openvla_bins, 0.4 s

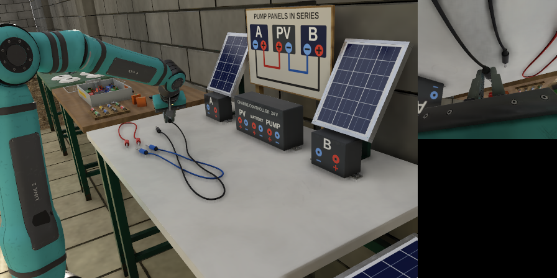R -149 -77 1397, -9 58 81, -95 19 -25, 15. Camera 459, -10 -93 -35

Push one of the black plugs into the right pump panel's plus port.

170 133 69 131 163 140 0
